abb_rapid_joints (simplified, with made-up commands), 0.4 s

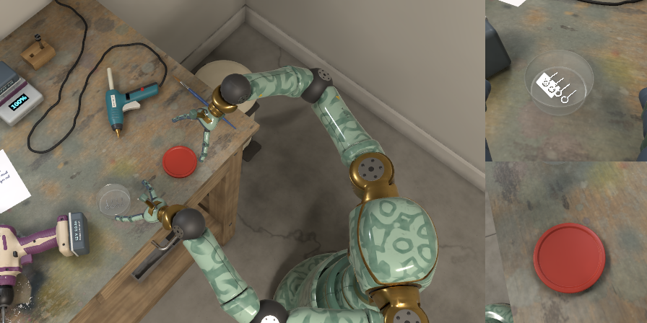R joints 83 74 -45 102 -87 71 -91, 481 -287 96, 66 36 -66, 48 -88 0, 83, tips 0 -60 90, 0 59 91. L joints 100 -1 -70 59 -127 49 -61, 606 -147 95, 72 -53 -46, -59 -81 1, 83, tips 0 50 96, 0 -49 97. Torso joints 231. Camera 453 341 1328, -7 -42 -91, -100 8 4
T_ROB_R: MoveAbsJ [83.5,73.7,-45.0,102.4,-87.4,70.8,-91.1], v10, fine, tool0;
T_ROB_R: g_MoveTo 83.2;
T_ROB_R: Set_thumb [0.0,-60.1,89.8];
T_ROB_R: Set_index [0.0,59.3,90.7];
T_ROB_L: MoveAbsJ [100.1,-1.0,-70.3,59.3,-126.7,49.4,-60.7], v10, fine, tool0;
T_ROB_L: g_MoveTo 83.2;
T_ROB_L: Set_thumb [0.0,49.6,96.4];
T_ROB_L: Set_index [0.0,-49.3,96.7];
Set_torso [230.9];

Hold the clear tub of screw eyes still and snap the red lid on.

T_ROB_R: MoveAbsJ [82.4,73.1,-38.6,103.4,-87.8,74.5,-90.1], v80, fine, tool0;
T_ROB_R: Set_thumb [0.0,-60.6,90.0];
T_ROB_R: Set_index [0.0,59.5,90.6];
T_ROB_L: MoveAbsJ [103.5,0.1,-71.0,62.1,-126.1,51.0,-58.6], v80, fine, tool0;
Set_torso [193.0];
